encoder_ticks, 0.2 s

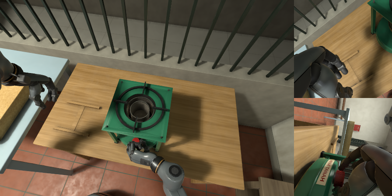R joints 21 72 -53 108 -14 27 2, 534 -118 808, 77 45 -45, -43 89 17, 20, tips 17 21 123, 26 73 125, 6 44 70, -13 40 61. L joints 77 76 -52 110 96 -96 60, 539 209 1029, -42 -10 -90, -90 -8 42, 29, tips 17 -24 124, 26 -69 125, 6 -69 125, -13 -40 66. Torso joints 537. Base. Camera 386 -204 1520, 47 12 -87, 27 -96 1
2285,2862,1447,3277,1886,2356,2074,20,17,21,123,26,73,125,6,44,70,-13,40,61,2926,2912,1461,3304,3135,960,2727,29,17,-24,124,26,-69,125,6,-69,125,-13,-40,66,537,0,0,2048

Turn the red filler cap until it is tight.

2400,2854,1371,3153,1860,2570,2094,18,17,23,124,25,69,125,6,44,75,-13,40,66,2927,2911,1461,3304,3136,958,2728,29,17,-24,124,26,-69,125,6,-70,125,-13,-40,66,537,0,0,2048
